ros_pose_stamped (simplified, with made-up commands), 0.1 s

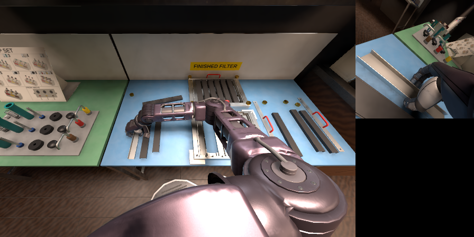R 449 85 17, 1 3 -100, 36 93 4, 31, tips 13 17 104, 20 61 105, 5 61 106, -9 33 55, -18 33 50. Base. Head -20 56. Camera 118 -26 575, 53 -19 -83, -34 -94 0
pose: {position: {x: 0.4494, y: 0.0852, z: 0.0168}, orientation: {x: 0.184, y: 0.983, z: 0.017, w: 0.003}}
gripper: {position: 0.0308}
thumb: {thumb_x: 0.0127, thumb_y: 0.0172, thumb_z: 0.1044}
index: {index_x: 0.0198, index_y: 0.0605, index_z: 0.1055}
middle: {middle_x: 0.0050, middle_y: 0.0606, middle_z: 0.1057}
ring: {ring_x: -0.0086, ring_y: 0.0334, ring_z: 0.0552}
little: {little_x: -0.0184, little_y: 0.0328, little_z: 0.0503}
base: {forward: 0.0000, left: 0.0000, turn_left: 0.000}
head: {pan: -0.349, tilt: 0.976}

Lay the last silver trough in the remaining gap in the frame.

pose: {position: {x: 0.4494, y: 0.0851, z: 0.0168}, orientation: {x: 0.184, y: 0.983, z: 0.017, w: 0.003}}
gripper: {position: 0.0146}
thumb: {thumb_x: 0.0137, thumb_y: 0.0260, thumb_z: 0.1026}
index: {index_x: 0.0198, index_y: 0.0563, index_z: 0.1054}
middle: {middle_x: 0.0051, middle_y: 0.0558, middle_z: 0.1041}
ring: {ring_x: -0.0088, ring_y: 0.0335, ring_z: 0.0546}
little: {little_x: -0.0174, little_y: 0.0328, little_z: 0.0493}
base: {forward: 0.0000, left: 0.0001, turn_left: 0.000}
head: {pan: -0.347, tilt: 0.975}
